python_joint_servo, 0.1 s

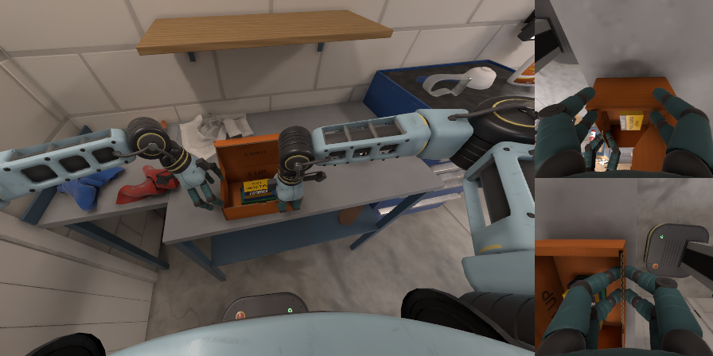R joints 99 37 -104 121 -92 78 79, 386 -87 63, 6 0 -100, -99 -8 -6, 0, tips 18 -7 130, 19 6 130, -19 6 130, -19 -7 131. L joints 94 55 -99 115 -79 65 60, 431 112 86, 1 -37 -93, 100 4 0, 75, tips 19 46 131, 19 -46 131, -19 -46 131, -19 46 131. Torso joints 646. Base. Head -6 52. Camera 128 -7 518, 61 -6 -79, -10 -99 0
right.servo_j([1.726, 0.650, -1.823, 2.112, -1.613, 1.359, 1.379])
right.gripper.move(0.000)
right.move_thumb(0.018, -0.007, 0.130)
right.move_index(0.019, 0.006, 0.130)
right.move_middle(-0.019, 0.006, 0.130)
right.move_ring(-0.019, -0.007, 0.131)
left.servo_j([1.645, 0.954, -1.725, 2.015, -1.386, 1.131, 1.048])
left.gripper.move(0.075)
left.move_thumb(0.019, 0.046, 0.131)
left.move_index(0.019, -0.046, 0.131)
left.move_middle(-0.019, -0.046, 0.131)
left.move_ring(-0.019, 0.046, 0.131)
torso.move(0.646)
base.move(0.000, 0.000, 0.000)
head.move(-0.105, 0.908)

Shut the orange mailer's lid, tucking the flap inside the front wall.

right.servo_j([1.726, 0.649, -1.822, 2.108, -1.612, 1.360, 1.374])
right.move_thumb(0.018, -0.008, 0.130)
right.move_index(0.019, 0.007, 0.130)
right.move_middle(-0.019, 0.007, 0.130)
right.move_ring(-0.019, -0.008, 0.131)
left.servo_j([1.620, 0.945, -1.738, 2.007, -1.410, 1.105, 1.045])
left.gripper.move(0.076)
left.move_thumb(0.019, 0.045, 0.131)
left.move_index(0.019, -0.045, 0.131)
head.move(-0.104, 0.907)
